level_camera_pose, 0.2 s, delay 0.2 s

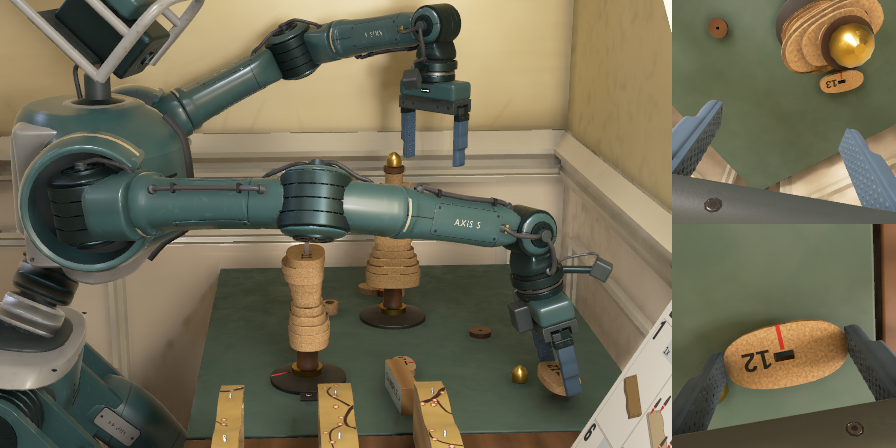R 300 597 1378, 26 97 4, 16 0 -99, 91. L 156 374 1739, 0 100 0, -72 0 69, 92. Base. Camera 644, 0 27 96, 100 0 0
R575649594526597504516500401091 L539593685500600500428500569092 B500500500

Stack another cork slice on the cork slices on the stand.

R557632593519597517567500426088
